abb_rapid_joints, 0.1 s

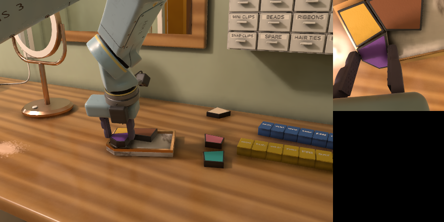R joints 42 60 62 111 -94 51 -149, 591 4 41, 26 9 -96, 31 -95 -1, 43. Torso joints 494. Camera 100 -363 306, 82 46 -33, 48 -88 -2
MoveAbsJ [42.3,60.0,62.3,110.9,-93.6,51.0,-149.2], vmax, fine, tool0;
g_MoveTo 42.5;
Set_torso [494.0];

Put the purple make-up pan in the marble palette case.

MoveAbsJ [42.1,60.3,61.9,111.1,-94.1,50.6,-148.7], vmax, fine, tool0;
g_MoveTo 39.7;
